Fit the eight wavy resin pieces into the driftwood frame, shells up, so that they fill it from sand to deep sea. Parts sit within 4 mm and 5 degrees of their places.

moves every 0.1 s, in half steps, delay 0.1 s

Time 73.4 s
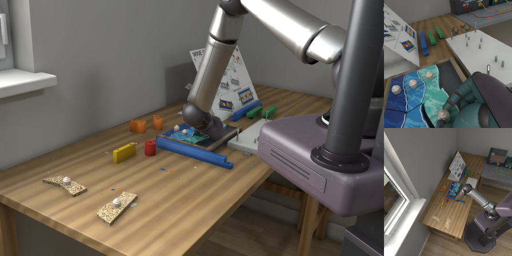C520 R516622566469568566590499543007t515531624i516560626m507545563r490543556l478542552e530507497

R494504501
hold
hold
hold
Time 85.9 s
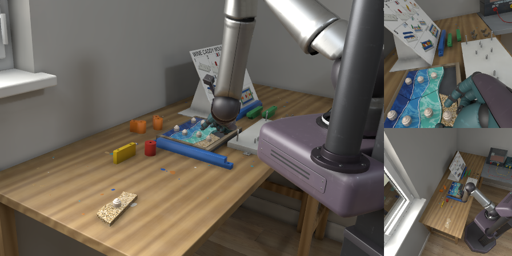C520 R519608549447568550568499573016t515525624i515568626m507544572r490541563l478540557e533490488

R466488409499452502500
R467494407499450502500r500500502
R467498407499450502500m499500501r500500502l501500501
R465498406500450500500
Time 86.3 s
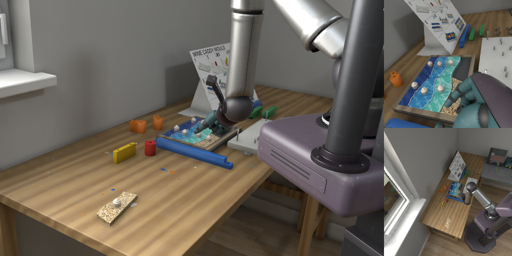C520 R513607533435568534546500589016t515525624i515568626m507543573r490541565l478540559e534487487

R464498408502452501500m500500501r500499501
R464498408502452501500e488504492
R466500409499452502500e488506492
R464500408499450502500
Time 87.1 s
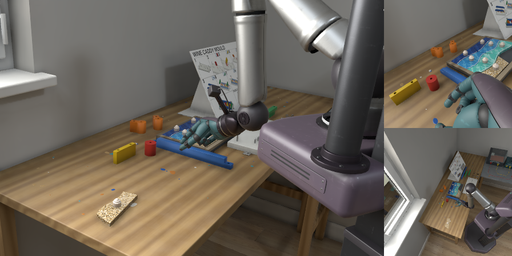C520 R500608502427568495493500600016t515525624i515568626m507543574r490540566l479540559e531489484

R463514410499452502500
R463520410499452502500e471526493
R463524412499452502500e469530492
R462528414500452500500e467532488
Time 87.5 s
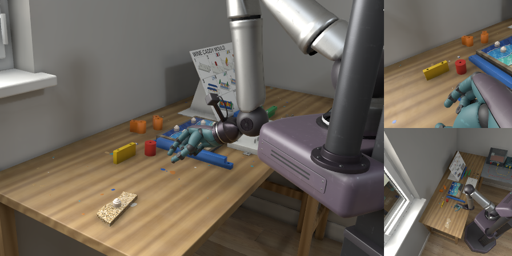C520 R493611487431568476467500594016t515525624i515568626m507543574r490540566l479540559e527493483

R466530419500454500500e470534491
R470526431500460500500e475530491
R480522447499468502500e480524494
R487512468499480502500e488516497
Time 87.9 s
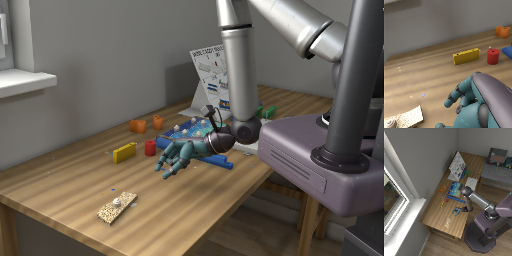C520 R488615475438568460446500584016t515525624i515568626m507543574r490540566l479540559e522497482

R496506483
hold
hold
hold
R480504483
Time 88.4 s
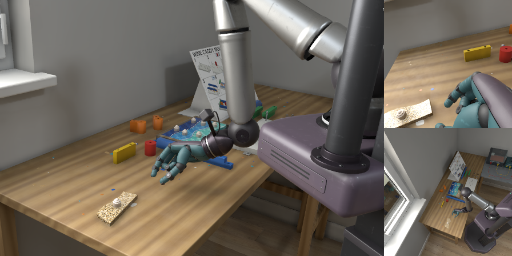C520 R487616473440568457442500581016t515525624i515568626m507543574r490540566l479540559e521498482

R458508466
R428512442
R410516429
R407522426e455518436
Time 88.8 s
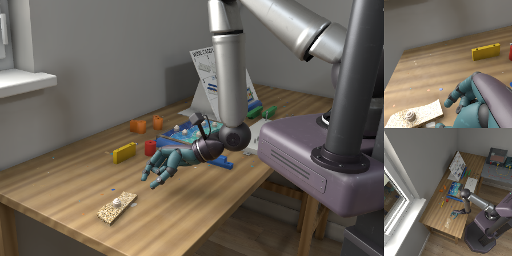C520 R478618466440568457442500581016t515525624i515568626m507543574r490540566l479540559e517500477

R417526433
R441530451
R463532469
R484524485
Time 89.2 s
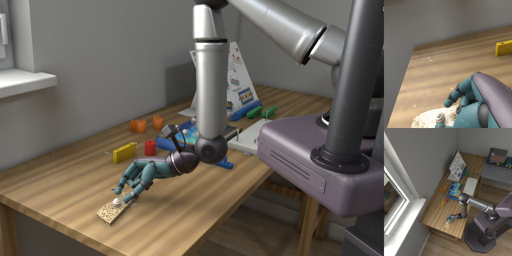C520 R466623457440568457442500581016t515525624i515568626m507543574r490540566l479540559e511504469

hold
hold
hold
R501500498t500505500i500494500
hold
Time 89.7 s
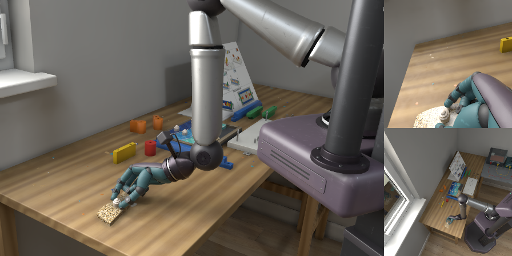C520 R465625456440567457442500582015t515525624i515568626m507543574r490540566l479540559e510506469

R503502499t499505500i500494500
R503500499t500504500i501493500
Rt500504500i501493500
Rt500501500i500497499
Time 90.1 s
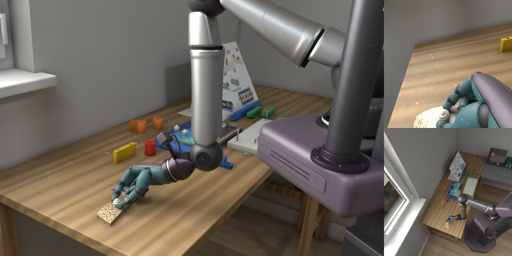C520 R465625456440567457442500582007t515530625i515561626m507543574r490540566l479540559e510506469

Rt500506498i501494497m500500499r500500499
R503496499t501510497i502491496m500500497r500500497l500500497
R503474499
R503444502i501491498m500500497r500500497
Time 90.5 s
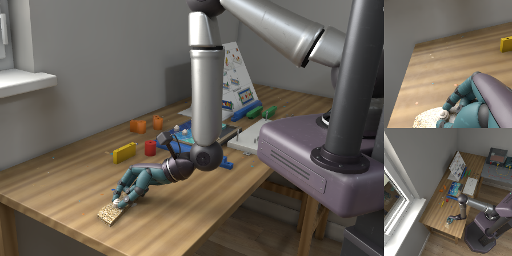C520 R465625456440568457442500582006t515531624i516560625m507544572r490540564l479540557e510506469

R509410513500502500500m500500497r500500497l501501498
R519392526m500500497l501501498
R534394555500504500500m500500497r500500497l501501498e574394507
R548412581500504500500m500500497r500500497l500500498e579412525
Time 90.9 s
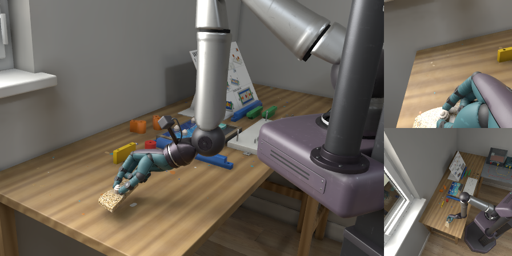C520 R466612458440568458443500582006t515531624i515560626m507544569r490540561l479541555e519490469

R560444603500506500500
R569470615m500500497r500501498l500500498
R572486622500506500500
R573494623m500500497l500501498
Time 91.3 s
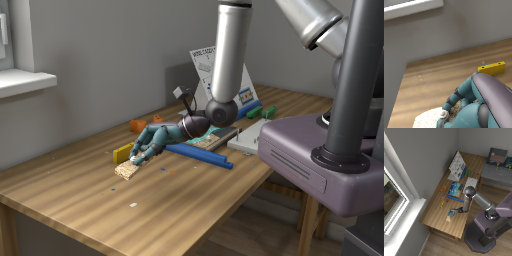C520 R475603475439568460445500584006t515531624i515560626m507544566r491540558l479541552e531483477

R573496623500506500500m500501498r499501499e558500565
R573498623e557504560
R574498626502506501500
R574500626r500501499
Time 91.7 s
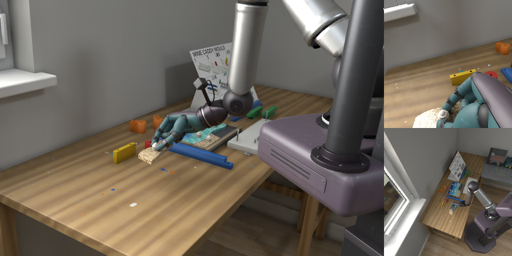C520 R487602495438568461447500585006t515531624i515560626m507545563r490541557l478541551e540483488

R574498626500506500500
R573498623500506500500
R573498623500506500500e547514545
R573500623500506500500e544518542
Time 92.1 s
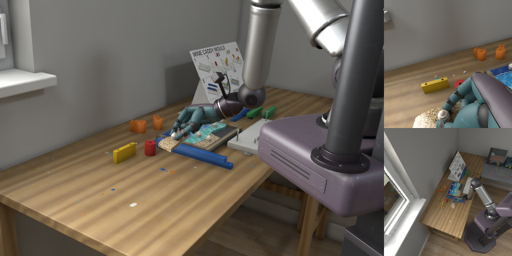C520 R498602515436568463450500587006t515531624i515560626m507545563r490542556l478542551e550484496

R573498623e541522540
R573498623500506500500
R573498623
R573498623500506500500
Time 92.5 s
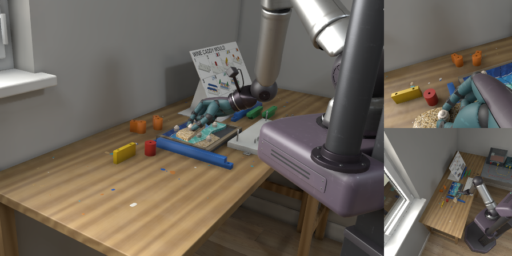C520 R510602536435568465452500588006t515531624i515560626m507545563r490542556l478542551e557488502

R572498625502506501500
R572498625502506501500
R573498623502506501500
R573500623500506500500
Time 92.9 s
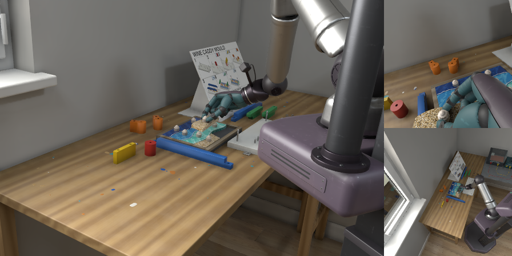C520 R522602556434568467455500589006t515531624i515560626m507545563r490542556l478542551e563494509

R572504622500506500500
R571514619501506498500
R563538606501506498500
R552564586
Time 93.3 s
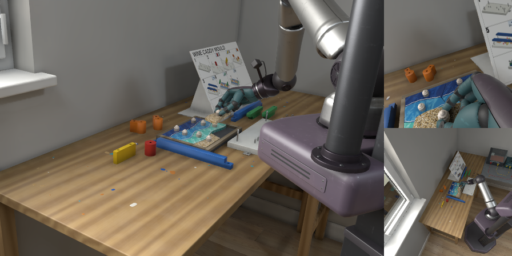C520 R533604576433568469457500590006t515531624i515560626m507545563r490542556l478542551e569504516

R534576555500504500500
R518572528
R506548509
R500524500502502501500
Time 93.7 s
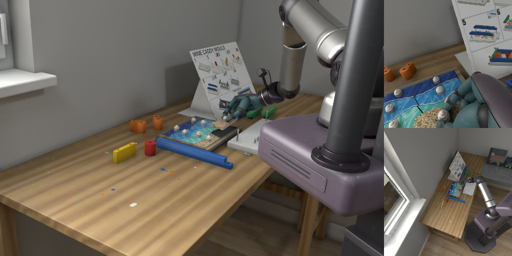C520 R539615585433568469459501591006t515531624i515560626m507545563r490542556l478542551e572517521

hold
hold
R501500498
hold
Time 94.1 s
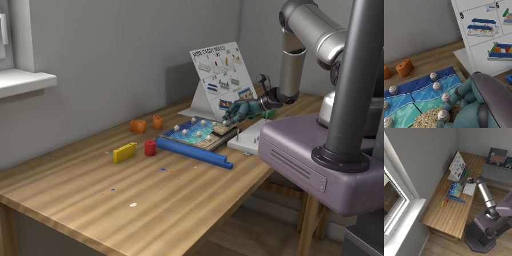C520 R539617585433568470459500591006t515531624i515560626m507545563r490542556l478542551e573518521

R501500498500502500500
R499504497500506500500
R498508496500508500500
R498514496
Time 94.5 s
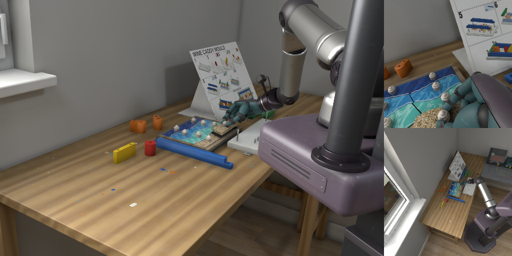C520 R539618585432568472462500592006t515531624i515560626m507545563r490542556l478542551e572518521

R498516496
R499518497
R501516498
R501512498
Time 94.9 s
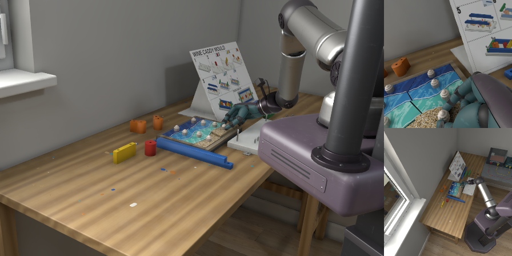C520 R538621585432568473463500593006t515531624i515560626m507545563r490542556l478542551e573520521

R501510498
hold
hold
hold
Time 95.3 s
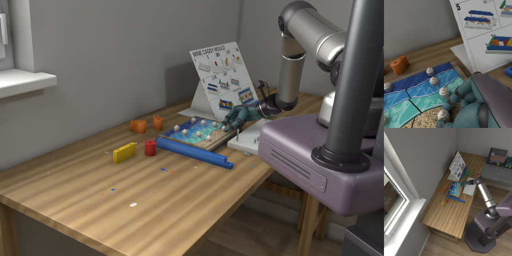C520 R538622585432568473463500593007t516531624i516560626m507545563r490542556l478542551e573521522

Rt501504499i501495499
R501498498t499500500i500499500
R500494496t500498500i500502500
R502488494t499500500i500501500
R502466494t500498500i500502500
R503440495501502498500t500496500i499504500
R512408496502506497500t500484500i499517499m500500502r500500503l500500503
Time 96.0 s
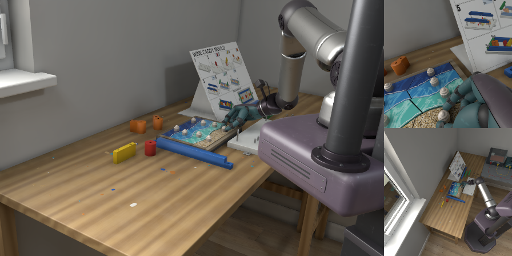C520 R539620585432568473463500593010t515529625i516562626m507545563r490542556l478542551e572517521

R527388491503512492500t500484500i499519499m500499507r500499504l500499503
R558390487504516490500i500515499m500499505r500498507l501498506
R587406482503520488500m499500506l500499503
R613440480503520488500m499500505r500499504
